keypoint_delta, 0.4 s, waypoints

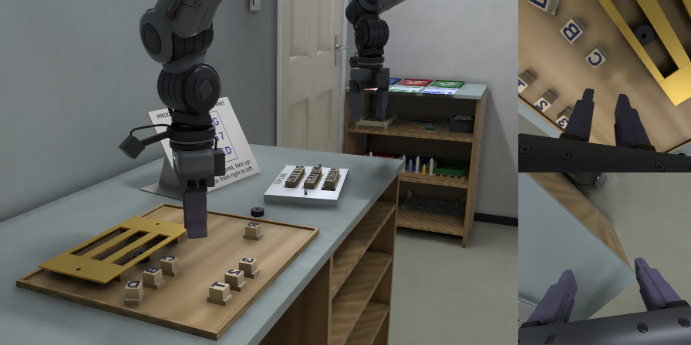R 287 269 1472, 0 100 0, 87 0 48, 74. L -98 312 792, 0 100 0, -24 0 97, 29. Base. Camera 382, 0 28 96, 100 1 0

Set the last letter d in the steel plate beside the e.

L431506401511500500487500497 B500500500
